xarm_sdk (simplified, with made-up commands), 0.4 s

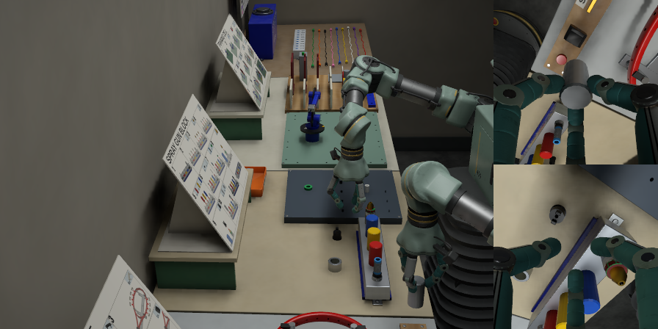R 455 -36 91, 1 0 -100, -100 9 -1, 35, tips 0 -25 146, 22 13 146, -22 13 147. L 379 423 172, 0 0 -100, 57 82 0, 26, tips 0 21 146, 18 -11 146, -18 -10 146. Base. Camera 693 1539 1037, 2 -89 -46, -100 0 -5
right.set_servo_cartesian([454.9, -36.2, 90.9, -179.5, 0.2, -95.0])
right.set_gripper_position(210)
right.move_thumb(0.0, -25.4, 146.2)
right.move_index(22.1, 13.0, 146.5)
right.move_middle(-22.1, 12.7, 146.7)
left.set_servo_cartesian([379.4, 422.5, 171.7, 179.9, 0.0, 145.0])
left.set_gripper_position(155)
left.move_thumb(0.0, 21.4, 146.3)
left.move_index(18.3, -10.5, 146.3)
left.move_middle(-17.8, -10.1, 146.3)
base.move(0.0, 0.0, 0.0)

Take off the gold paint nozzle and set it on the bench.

right.set_servo_cartesian([400.2, -33.3, 112.2, -179.8, 0.1, -95.1])
right.set_gripper_position(208)
right.move_thumb(0.0, -25.2, 146.2)
right.move_index(21.4, 12.7, 146.4)
right.move_middle(-22.5, 12.5, 146.7)
left.set_servo_cartesian([379.2, 422.4, 172.0, 179.9, 0.0, 145.0])
left.set_gripper_position(65)
left.move_thumb(1.0, 7.1, 139.0)
left.move_index(-3.5, -0.6, 134.4)
left.move_middle(2.5, 1.5, 134.4)
base.move(-0.2, 0.1, 0.0)
